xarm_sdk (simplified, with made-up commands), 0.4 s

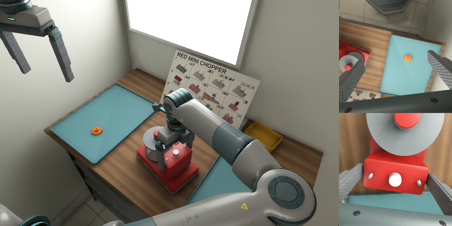R 496 -353 123, -1 0 -100, 84 -54 -1, 127. L 435 0 461, 0 0 -100, 0 100 0, 128. Camera 48 -456 803, 68 19 -71, 27 -96 0
right.set_servo_cartesian([495.7, -353.4, 122.6, -179.5, 0.0, 57.4])
right.set_gripper_position(846)
left.set_servo_cartesian([435.1, -0.5, 460.8, 179.9, -0.1, -180.0])
left.set_gripper_position(850)

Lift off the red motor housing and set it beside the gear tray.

right.set_servo_cartesian([495.2, -353.0, 119.0, -179.6, -0.1, 57.4])
left.set_servo_cartesian([434.9, -0.3, 460.9, 180.0, -0.1, -180.0])
